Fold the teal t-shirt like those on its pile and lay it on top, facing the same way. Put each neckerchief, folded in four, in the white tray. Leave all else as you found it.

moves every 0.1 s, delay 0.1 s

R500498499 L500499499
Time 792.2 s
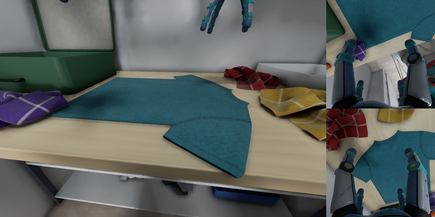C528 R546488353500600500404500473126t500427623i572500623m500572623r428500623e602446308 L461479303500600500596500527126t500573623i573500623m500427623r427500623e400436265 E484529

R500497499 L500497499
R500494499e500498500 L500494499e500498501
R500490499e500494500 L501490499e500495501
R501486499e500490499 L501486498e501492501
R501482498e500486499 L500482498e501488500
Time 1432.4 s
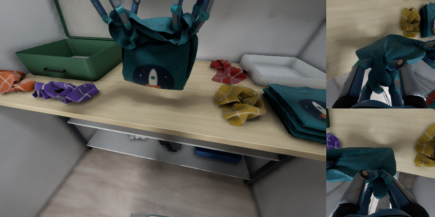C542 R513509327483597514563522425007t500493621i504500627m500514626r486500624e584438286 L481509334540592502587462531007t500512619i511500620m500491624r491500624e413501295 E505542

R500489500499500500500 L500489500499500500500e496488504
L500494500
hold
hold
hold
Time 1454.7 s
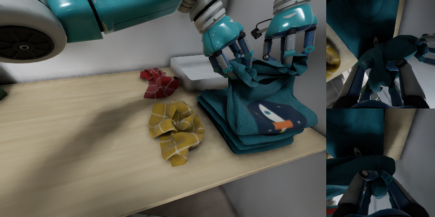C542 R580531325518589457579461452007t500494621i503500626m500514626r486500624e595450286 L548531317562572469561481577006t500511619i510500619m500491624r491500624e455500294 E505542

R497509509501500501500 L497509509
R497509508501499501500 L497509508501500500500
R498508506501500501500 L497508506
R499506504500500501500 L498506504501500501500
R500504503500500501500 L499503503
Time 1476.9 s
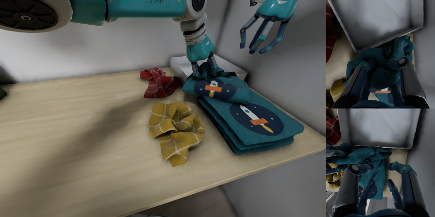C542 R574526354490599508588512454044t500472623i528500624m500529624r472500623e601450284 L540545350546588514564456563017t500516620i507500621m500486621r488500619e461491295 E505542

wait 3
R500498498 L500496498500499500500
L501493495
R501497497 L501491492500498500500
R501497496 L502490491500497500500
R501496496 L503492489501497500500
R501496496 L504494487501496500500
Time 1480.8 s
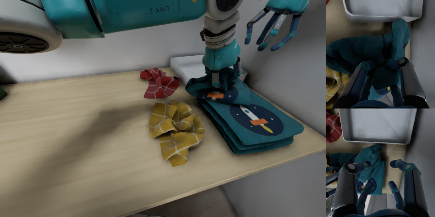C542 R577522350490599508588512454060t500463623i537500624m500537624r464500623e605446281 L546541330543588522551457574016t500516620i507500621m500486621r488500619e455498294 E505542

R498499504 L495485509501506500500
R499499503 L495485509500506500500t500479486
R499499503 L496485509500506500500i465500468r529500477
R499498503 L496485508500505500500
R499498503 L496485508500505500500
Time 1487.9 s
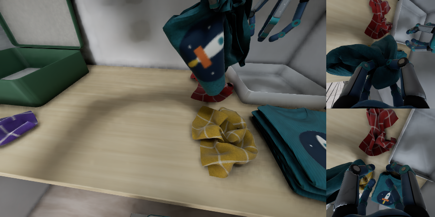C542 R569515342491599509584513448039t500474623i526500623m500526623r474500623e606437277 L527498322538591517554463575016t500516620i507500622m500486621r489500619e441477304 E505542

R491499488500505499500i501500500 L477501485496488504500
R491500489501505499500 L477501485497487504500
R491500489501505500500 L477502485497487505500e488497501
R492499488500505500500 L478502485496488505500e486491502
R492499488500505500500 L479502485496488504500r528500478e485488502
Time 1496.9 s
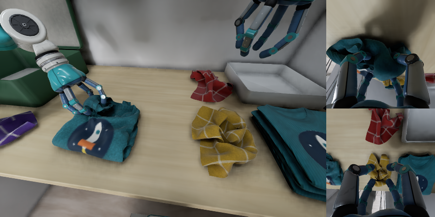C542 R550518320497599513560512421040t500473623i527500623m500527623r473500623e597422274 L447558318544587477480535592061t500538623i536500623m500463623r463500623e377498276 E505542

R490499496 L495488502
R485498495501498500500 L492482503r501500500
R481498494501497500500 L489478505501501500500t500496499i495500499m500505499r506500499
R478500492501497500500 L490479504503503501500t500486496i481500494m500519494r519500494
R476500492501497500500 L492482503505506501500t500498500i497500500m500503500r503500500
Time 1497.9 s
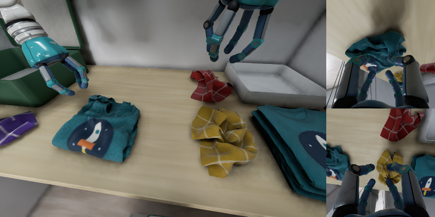C542 R531519315495598517568516428040t500473623i527500623m500527623r473500623e584421278 L439543322537591484496519598043t500529623i527500622m500472622r472500622e372488275 E505542

R476501495502497501500 L496491501511513503500
R476501495502496501500 L497491501511513503500
R476501496501496500500 L497491500511512503500
R476501496501497500500 L497492499511512503500
R476502496502498501500 L497492499511513504500
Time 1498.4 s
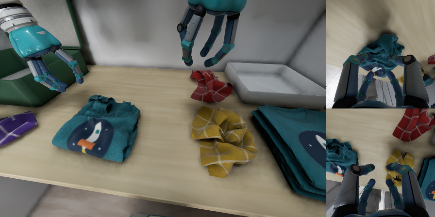C542 R517520313493598519572518433040t500473623i527500623m500527623r473500623e573421280 L437539323529596496520498598049t500531623i531500623m500469623r468500623e370484274 E505542

R476502497503498501500 L498492500511513504500
R478502497502498500500 L499492500510511503500
R487501498e494507504 L500495499506506501500
R496500499e507511507 L500498499501502500500
R499500500501500501500e509512507 L501498499501502501500t500499500i499500500r501500500
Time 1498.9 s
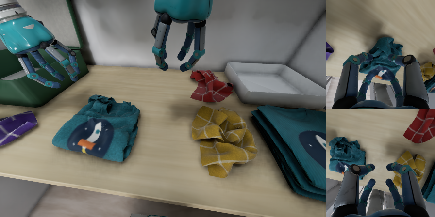C542 R506521312492597521574520436040t500473623i527500623m500527623r473500623e564423282 L436536323524597508539483590049t500531623i531500623m500469623r468500623e368481272 E505542

R490502499502499501500e497509504 L501495499504506502500t500494499i492500498m500507499r508500498
R479504497502498500500 L500492498507511504500t500497500i498500500m500502500r503500500
R475505497502498500500 L500490496508514506500t500494498i490500497m500509497r510500497
R476506498503498501500 L502491495507514507500t500501501i502500501m500499501r499500501
R477507499503498501500 L505491495507514507500t500502501
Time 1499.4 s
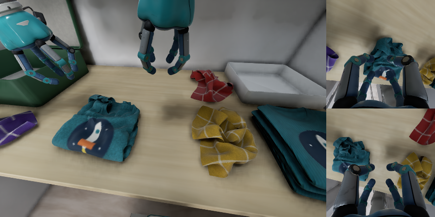C542 R499523312491597524576522438040t500473623i527500623m500527623r473500623e561428284 L436533323520597513554478582040t500527623i526500622m500473622r474500622e368479272 E505542

R477507499503498501500 L505491494507514506500
R478506499 L504492493506512506500t500501500
R481505499502499500500 L505493493505511505500
R486504500502499500500 L505495494504509504500
R490503500e494508502 L503496496503506503500
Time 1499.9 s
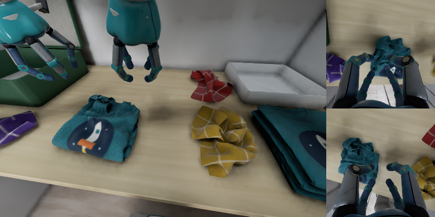C542 R487527312489596527577526442040t500473623i527500623m500527623r473500623e550433284 L439529320513597521574477563043t500529623i529500623m500471623r472500623e368477274 E505542

R495501499e499507503
hold
hold
R499499499 L500499499t500499500i499500500m500502500r501500500
R499502501 L500501500t500498499i496500499m500504499r504500499
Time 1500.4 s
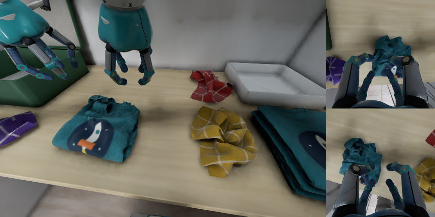C542 R484529312489595528577526442040t500473623i527500623m500527623r473500623e548436285 L439529319512597523578477558044t500529623i529500623m500471623r472500623e368477274 E505542

R499507502498502501500 L501504502499500500500t500492497i488500496m500512496r512500496
R498513504497504501500 L501508505498500500500t500497500i496500499m500505499r504500499
R496517506496506501500 L501511507497501499500t500493498i490500496m500510496r510500496
R495520507495507501500 L501514508497501499500t500502502i504500502m500495502r495500502
R495522507495507501500e498529506 L501515508497500500500i505500502
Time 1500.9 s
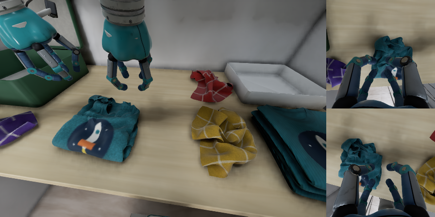C542 R483535314489596525574525437040t500473623i527500623m500527623r473500623e547441286 L440533321512597520578478559029t500523622i521500621m500480621r480500621e370479275 E505542

R496523507495507501500e500535507 L502514509497500500500
R496523507495507501500 L502514509496500499500
R496521507496507501500 L501513508497500499500t500501500
R496518506496506501500 L500512507497500500500
R497514504497504501500 L501508505
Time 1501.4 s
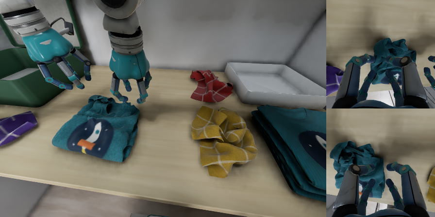C542 R480548318490598517564519426040t500473623i527500623m500527623r473500623e545458289 L441541326513598513578481560037t500525623i525500623m500475623r475500623e373484278 E505542

R498510503498503501500 L502505503499500500500
L501502501
R500500499
hold
hold
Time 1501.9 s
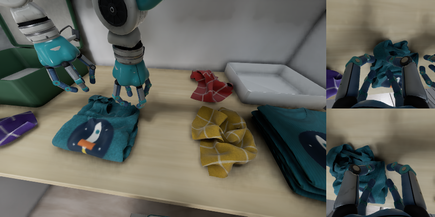C542 R479553319490599514560517422040t500473623i527500623m500527623r473500623e544464288 L441544328513599511578483560037t500526623i525500623m500475623r475500623e375486280 E505542

hold
Re504505501
Re506510502
Re507512502 L500499499
R499501501 L500501499
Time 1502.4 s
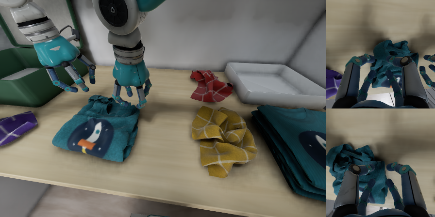C542 R479553319489598514560517422040t500473623i527500623m500527623r473500623e545466289 L441544328513599511578483560037t500526623i525500623m500475623r475500623e375486280 E505542

R499504501e501512500 L500504499
R498507500 L501507499
R498510500 L502510499
R498511501 L502512500
R498513501 L502513500
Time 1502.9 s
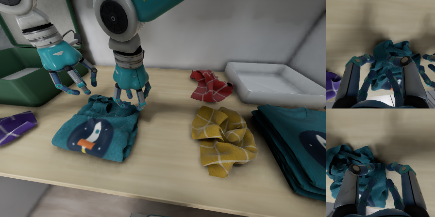C542 R478556320489598514560517422040t500473623i527500623m500527623r473500623e545471289 L441548328513599511578483560037t500526623i525500623m500475623r475500623e376488280 E505542

R498514501 L502514500
R498514500e496517496 L501514500
R499513501e498518496 L501512500
R499511500e499515496 L501511501
R500509499e498513498 L501509501
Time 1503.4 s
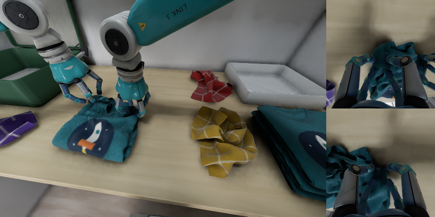C542 R478564321489598514560517422040t500473623i527500623m500527623r473500623e543480287 L442556329513599511578483560037t500526623i525500623m500475623r475500623e378492280 E505542

R500506500e500510498 L500505501
L500502500
hold
hold
hold
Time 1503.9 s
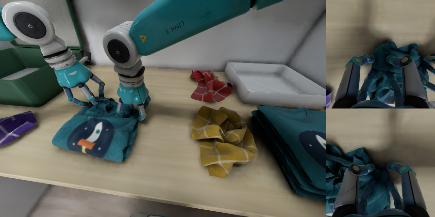C542 R477567321489598514560517422040t500473623i527500623m500527623r474500623e543483286 L443559329513599511578483560037t500526623i525500623m500475623r475500623e379494280 E505542

Rt500503500i497500500m500497500r503500500 Lt500497500i498500500m500503500r502500500
Rt500505500i495500500m500495500r505500500 Lt500495500i496500500m500505500r505500500
Rt500505500i495500500m500495500r505500500 Lt500495500m500505500
Rt500505500i495500500m500494500r505500500 Lt500495500i495500500m500505500r505500500
Rt500505500i495500500m500494500r505500500 Lt500495500i495500500m500505500r505500500
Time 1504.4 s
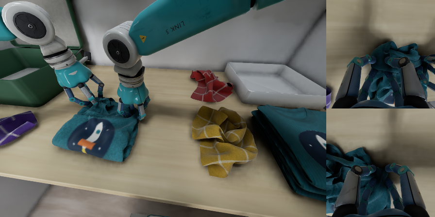C542 R477567321489598514560517422031t500478623i522500623m500522623r477500623e543483286 L443559329513599511578483560028t500521623i522500623m500479623r479500623e379494280 E505542

Rt500505500i495500500m500494500r505500500 Lt500495500i495500500m500505500r505500500
Rt500506500i495500500m500494500r506500500 Lt500495500i495500500m500506500r505500500
Rt500506500i494500500m500494500r506500500 Lt500495500i495500500m500506500r505500500
Rt500506500i494500500m500494500r506500500 Lt500495500i495500500m500506500r506500500
Rt500506499i494500499m500493499r507500499 Lt500494500i495500500m500506500r506500500
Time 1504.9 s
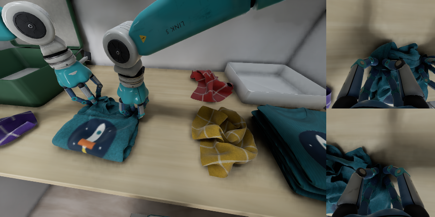C542 R477567321489598514560517422015t500487623i515500624m500515624r484500624e543483286 L443559329513599511578483560014t500513623i516500623m500486624r485500624e379494280 E505542

Rt500506500i494500500m500493499r507500499 Lt500494500i495500500m500506500r506500500
Rt500505500i494500500m500493499r507500499 Lt500494499i494500499m500507499r506500499
Rt500505500i494500500m500492499r507500499 Lt500493499i494500499m500507499r507500499
Rt500507499i492500499m500491498r508500499 Lt500497499i493500499m500508501r508500499
Rt500508499i490500500m500495498r509500499 Li492500499m500509501r509500500
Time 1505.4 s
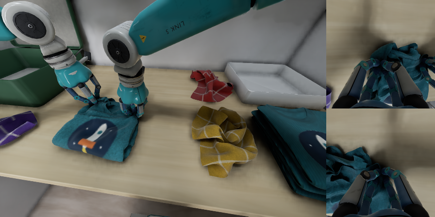C542 R477567321489598514560517422006t500492625i511500625m500512626r489500625e543483286 L443559329513599511578483560004t500509625i512500625m500491625r489500625e379494280 E505542

Rt500503498i495500497r511500500 Li491500498m500510499r507500499
Rt500514492i480500488m500479489r518500489 Lt500497498i489500500r504500497
Rt500524483i465500473m500463475r532500474 Lt500487493i481500490m500521489r521500489
Rt500532475i456500459m500454460r540500457 Lt500476485i468500474m500537474r536500476
Rt500532475i456500458m500455459 Lt500469476i459500456m500547456r546500460
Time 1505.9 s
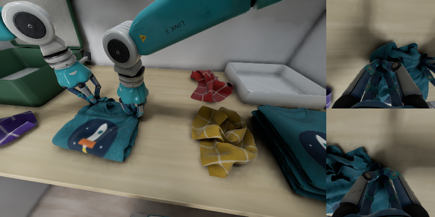C542 R477567321489598514560518422003t500494624i510500626m500510626r493500625e543483286 L443559329513599511578483560002t500510625i510500628m500493628r491500626e379494280 E505542

Rr539500460 Lt500469475m500547455r545500458
Li460500459m500546456
Li460500460
hold
hold
L500499500
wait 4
L500498500
hold
hold
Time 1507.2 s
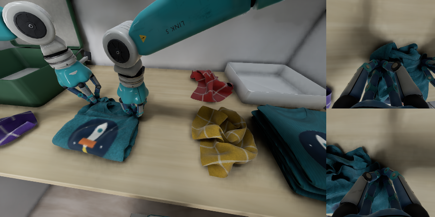C542 R477567321489598514560517422002t500495625i510500626m500510626r494500625e543483286 L443559329513599511578483560000t500509624i509500626m500495627r493500626e379494280 E505542

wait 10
R500498499 L500496501
R500497499 L500493502
R501496499 L500491503
R501494499 L499490504
R501493499 L499490506499500500500
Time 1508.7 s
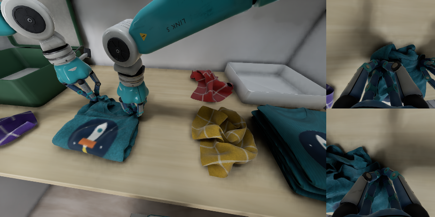C542 R478566321489598514560517422002t500495625i510500626m500510626r494500625e543483286 L443557331513599511578483560000t500509624i509500626m500495627r493500626e379493280 E505542

R501493498 L499492508498500500500
R501492498 L499495510495501499500
R500492498 L498497511492501499500
R500493499 L498497512491500499500
R501494499 L499497511491500499500
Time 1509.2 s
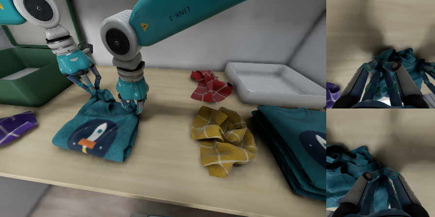C542 R478563320489598514560518422002t500495625i510500626m500510626r494500625e545480287 L442554336514599501579488561000t500509624i509500625m500495627r493500626e382491284 E505542

R501495499 L499498508493501499500
R500496499 L500499505496501500500
R500497498 L500498502498500500500
hold
hold
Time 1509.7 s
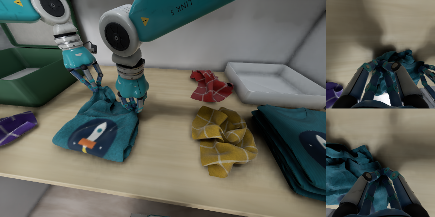C542 R478561320489598514560517422002t500495625i510500626m500510626r494500625e546479288 L442554339515598492579493561000t500509624i509500625m500495627r493500626e388491288 E505542

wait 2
L499499502
L498500504499500500500
L498500507498500500500
L498501509498500499500
L497501510498500499500
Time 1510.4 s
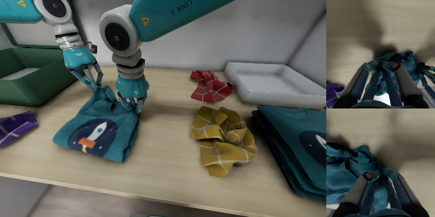C542 R478561320489598514560517422002t500495625i510500626m500510626r494500625e546479288 L441554341515598490579494561000t500509624i508500625m500495627r493500626e389491289 E505542

L496502511498500499500
L496503511497500499500
L496503510497500499500
L496503510498500500500
L495504509498500500500i461500461
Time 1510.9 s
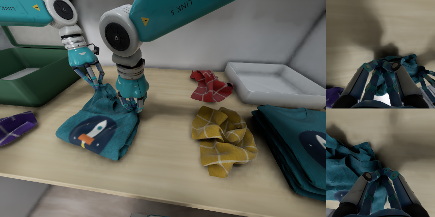C542 R478561320489598514560517422002t500495625i510500626m500510626r494500625e546479288 L439556347518597485579495561000t500509624i508500625m500495627r493500626e395492292 E505542

L495505508499500499500
L495506508500500499500
L496506508500500499500
L495507507499500499500
L495507506
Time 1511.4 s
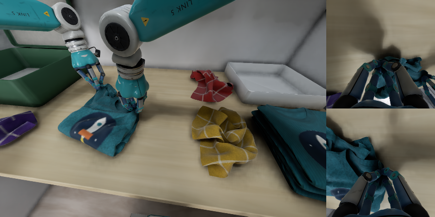C542 R478561320489598514560517422002t500495625i510500626m500510626r494500625e546479288 L437560353519597483579495561000t500509624i508500625m500495627r493500626e402493295 E505542

L496507505
L497505503500500500500
L498503502
hold
L499499500500500500500
